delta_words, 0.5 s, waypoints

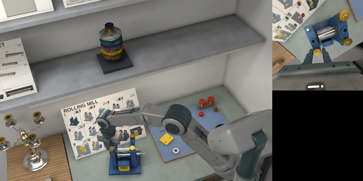R -200 1236 917, 0 100 1, 97 0 -25, 31. Base. Camera 1417, -4 68 73, 100 6 0

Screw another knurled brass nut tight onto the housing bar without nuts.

R left 1 up 1 ccw 65 tipright 1 B500500500
